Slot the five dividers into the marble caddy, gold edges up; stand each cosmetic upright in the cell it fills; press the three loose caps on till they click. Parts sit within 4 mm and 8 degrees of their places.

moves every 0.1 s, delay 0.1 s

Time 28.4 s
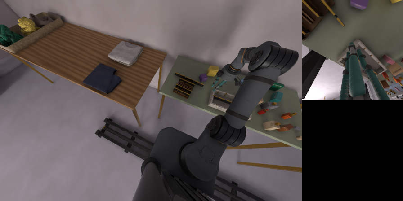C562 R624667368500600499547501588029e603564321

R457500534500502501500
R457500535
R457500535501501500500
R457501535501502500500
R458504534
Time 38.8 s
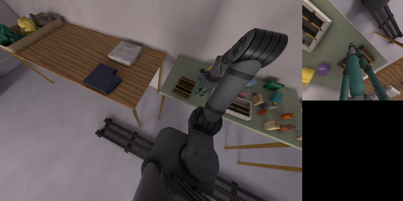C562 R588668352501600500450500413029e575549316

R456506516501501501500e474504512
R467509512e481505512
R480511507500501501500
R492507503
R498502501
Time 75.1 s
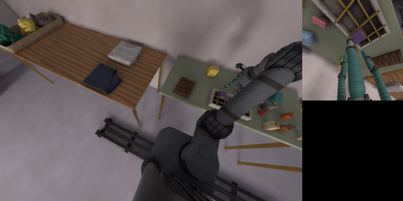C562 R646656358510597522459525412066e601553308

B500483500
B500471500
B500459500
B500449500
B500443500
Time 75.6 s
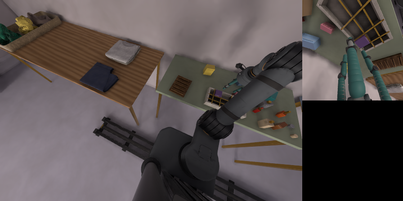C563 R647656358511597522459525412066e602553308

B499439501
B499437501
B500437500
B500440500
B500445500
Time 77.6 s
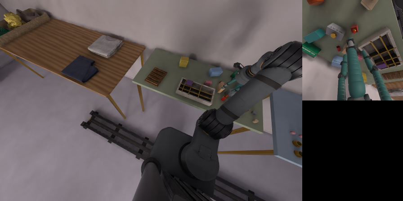C562 R644657361509598520462522410062e601555311

R474513536491488502500
R473514536491488503500
R474517535492489503500
R477518531494490502500
R484518522496493502500
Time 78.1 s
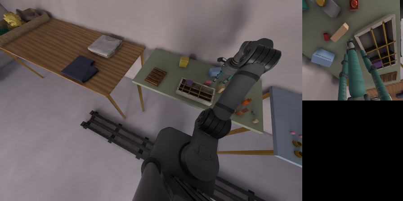C562 R630665380502600504481504402056e599570330

R491516513498496501500
R498509505
hold
R500500500
hold
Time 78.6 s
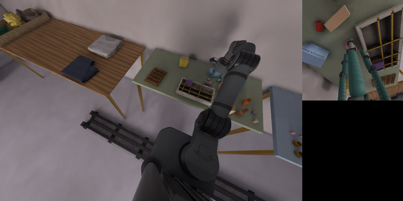C562 R625671386500600500489500401056e598580337

hold
R500502500
R500505500500501501500
R500508500
R500510500
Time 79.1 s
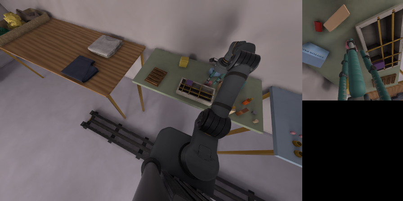C562 R625672386499600500488500401056e599580337

R500510500
R500509500
R500506500
R500503500500500500473
R500501500
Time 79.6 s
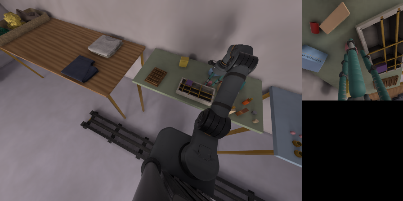C562 R625677386499600500488500401056e599583338

R500501500
hold
hold
hold
hold
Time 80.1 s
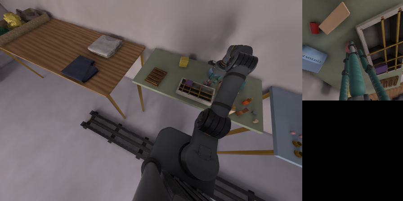C562 R625678386499600500488500401035e599583338

R500500500501500500493
R500500500501500500504
R500500500500500500500
hold
hold
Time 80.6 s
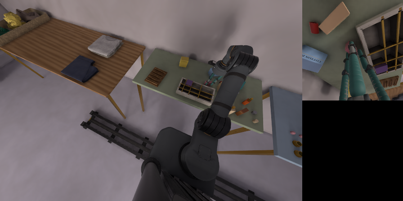C562 R625678386499600500488500401035e599582337

R499491500
R498480499
R491469496500501500500
R482464492500503500500
R471466488499505500500
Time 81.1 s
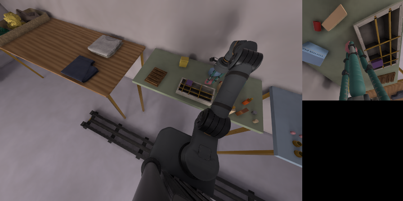C562 R623670385499600501487501401035e597577336

R462473483499506500500
R457482481499507500500
R455488480499508501500
R453492480499508501500
R453496479499507501500
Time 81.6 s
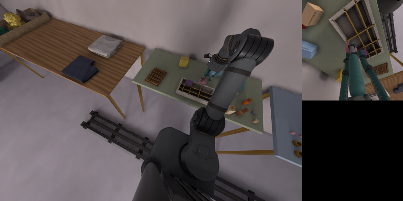C562 R601656376499600502474502404035e582558327

R453499479499507500500
R454502480499508500500
R456507481499507501500
R461513483499506501500
R474517489499504500500
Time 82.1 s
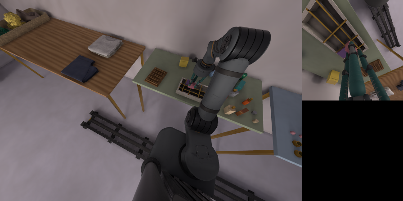C562 R577658365500600502461501408035e565549319

R486518494499503500500
R495511498
R499503499
hold
hold
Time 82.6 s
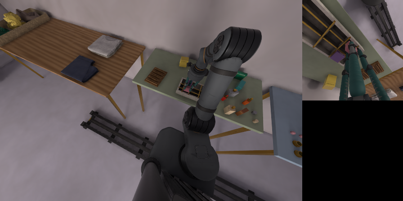C562 R571664362500600501458500409035e561549320

R500500501
hold
R500500501
R499500501
hold
hold
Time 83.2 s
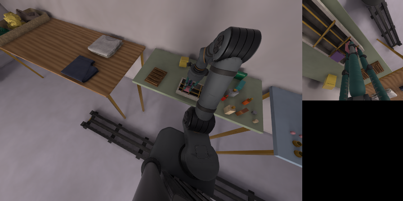C562 R571664363500600501458500409035e561549321

hold
R500503500
R500506500499499500500
R500509500
R501510500
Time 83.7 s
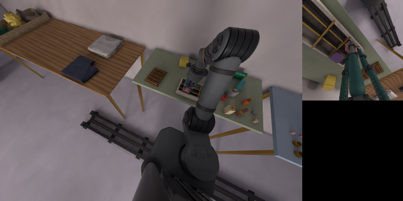C562 R571666363500600500458499409035e561550322

R500513499
R500516500
R500517501
R500515500
R500509499
